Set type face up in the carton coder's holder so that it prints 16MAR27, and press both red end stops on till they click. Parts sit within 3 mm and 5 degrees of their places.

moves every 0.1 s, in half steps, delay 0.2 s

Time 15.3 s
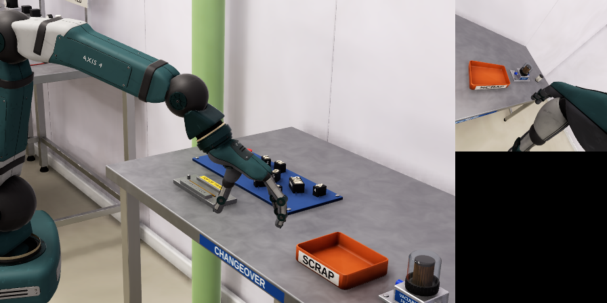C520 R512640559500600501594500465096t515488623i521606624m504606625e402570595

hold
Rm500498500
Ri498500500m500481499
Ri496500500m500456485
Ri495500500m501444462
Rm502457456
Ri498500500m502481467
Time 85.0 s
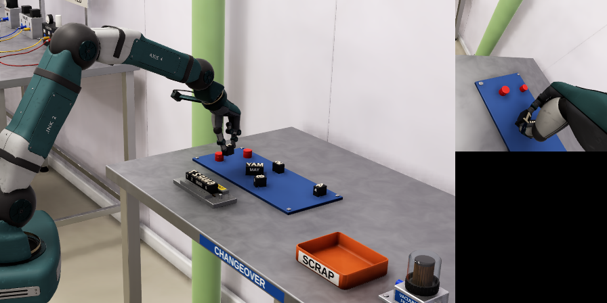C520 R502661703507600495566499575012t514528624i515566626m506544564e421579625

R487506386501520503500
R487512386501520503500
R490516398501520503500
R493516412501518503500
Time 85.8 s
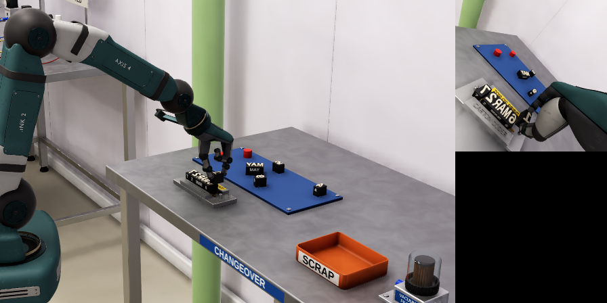C520 R497665668504600497581498559012t514528624i515566626m506544564e407571608

hold
R501500498
hold
hold
hold
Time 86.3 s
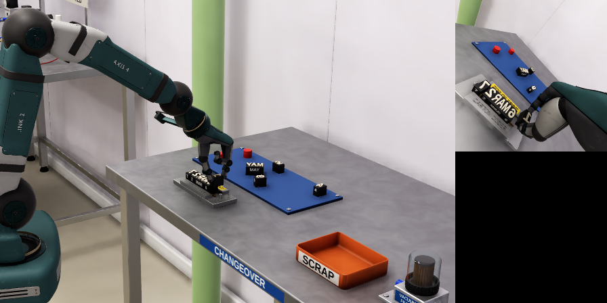C520 R497665667504600497581499558012t514528624i515566626m506544564e407571608

R498504499504504500500
R497510501507508498500
R497516501
R499520502502502501500
R499518502
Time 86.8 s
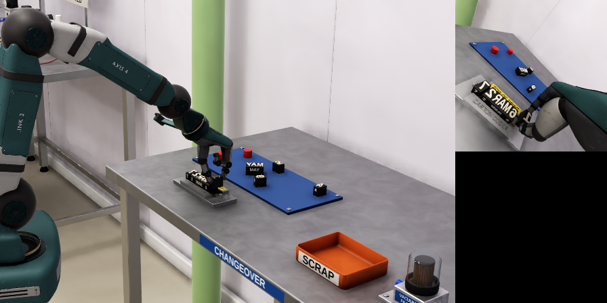C520 R496668667504600500583496555012t514528624i515566626m506544564e407571608

R499516502
R499512502
R500510500
R498508499
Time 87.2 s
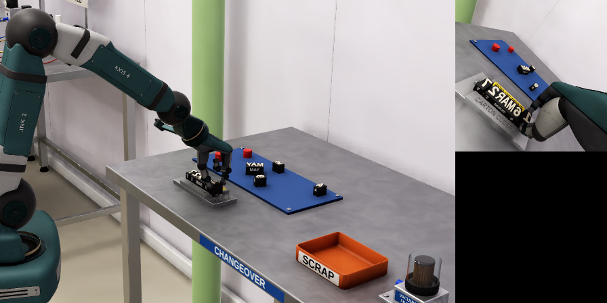C520 R496671668504600500583497555012t514528624i515566626m506544564e409572609

R497506501
hold
R497504501
hold
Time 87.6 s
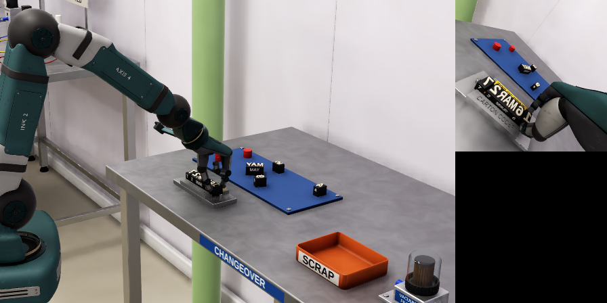C520 R496672668504600500583497555012t514529624i515566626m506544564e410572609

R500506500
hold
hold
hold
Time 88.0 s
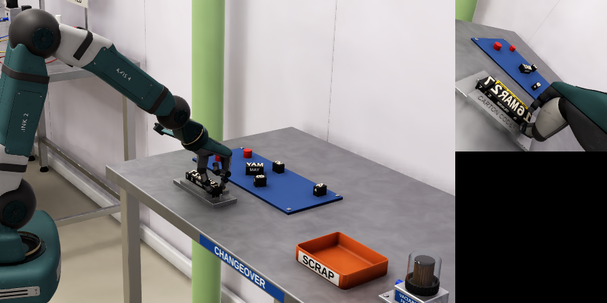C520 R496673668504600500583497555012t514529624i515566626m506544564e410572609

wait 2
R498500499t501506499i501492498
Rt500499500i500499500
R500498500t500498500i500502500
R500496500t500496500i500504500
R500490500t500490500i500510499m500500502
R500482500501500498500t501489500i501511499m500500506
R500466506501498498500t501493500i500507499
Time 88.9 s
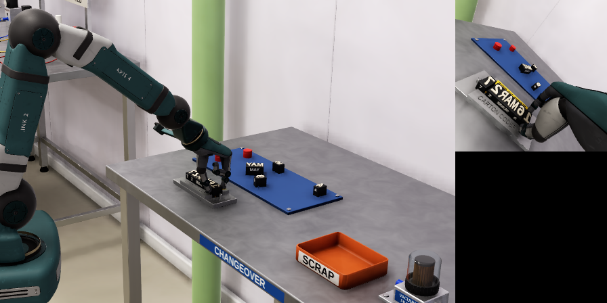C520 R496672668504600500583497555017t514525624i515570626m506544564e410572609

R501456515500498500500t501497500i500502500m500500506
R500464539501496503500i500499500m500499505
R499482564503496503500m500499504
R501494588504494506500
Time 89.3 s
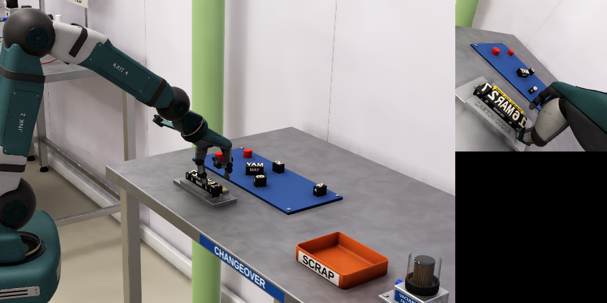C520 R496665670504600501583496556029t515517624i515578625m506544570e408571608

R500498603506494507500m500500501
R499500611506494507500
R498502613507494505500
R498504613507496505500
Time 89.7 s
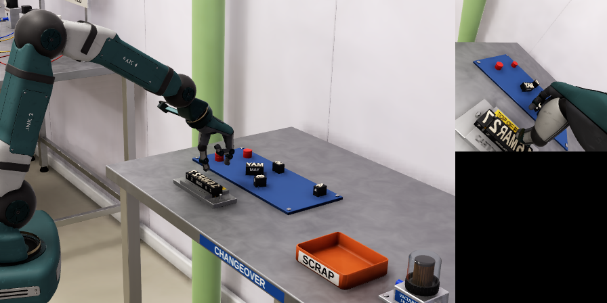C520 R497664691499600504580498560029t515517624i515577625m506543574e415574617

R498506613506496507500
R499510611506498507500
R498516608506498507500
R497520597507498505500
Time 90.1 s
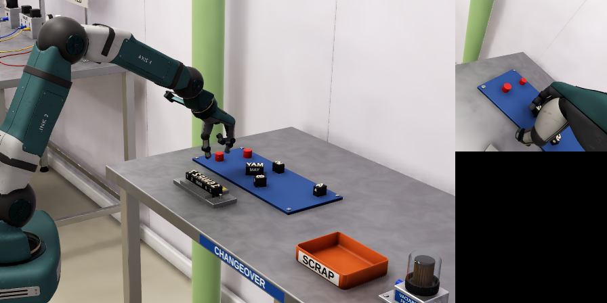C520 R497664711495600507578500562029t515517624i515577625m506543574e422581629

R499518583505500504500
R498514555504500501500
R498508529504500501500
R498502510
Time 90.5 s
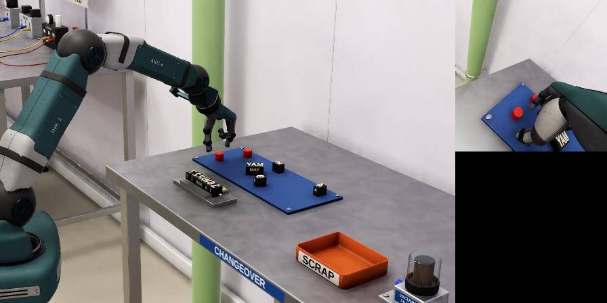C520 R497668729491599510578501563029t515517624i515577625m506543574e428589640

hold
hold
R500500500
hold
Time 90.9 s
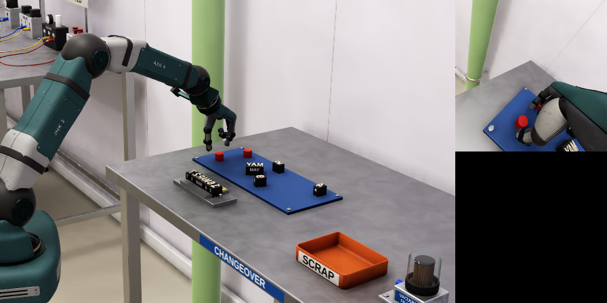C520 R497669731491599511578500563029t515517624i515577625m506543574e428589640

hold
R502506501t500505500i500495500
R504514501
R504522500500500500500
R504526500t500504500i500496500
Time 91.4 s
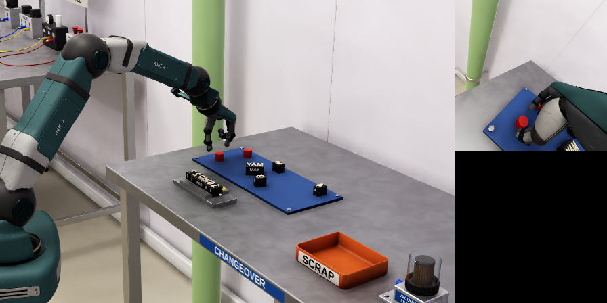C520 R497671732491599511578500563023t515520624i515573625m506543574e428590641

R503524499t500504500i500496500
R502520501i500496500
Rt500504500i500496500
R500504500t500504500i500496500
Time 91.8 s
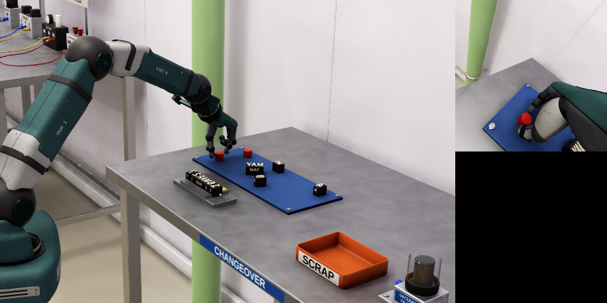C520 R498675732491599511578500563018t515524624i515570625m507543574e429591642

Rt500504500i500496500
Rt500504500i500496500
Rt500504500i500496500
Rt500502500i500495500
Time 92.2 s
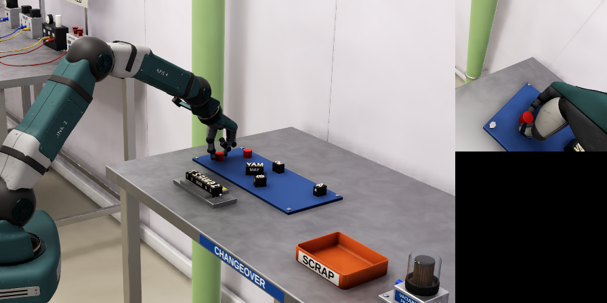C520 R498676732491599511578500563011t515528624i515565625m507543574e430591642

Rt500503499i500497499
Rt500507498i501493498m500500498
Rt501510497i502491497m500500497
Rm500500497
Rt501510497i501491497m500500497
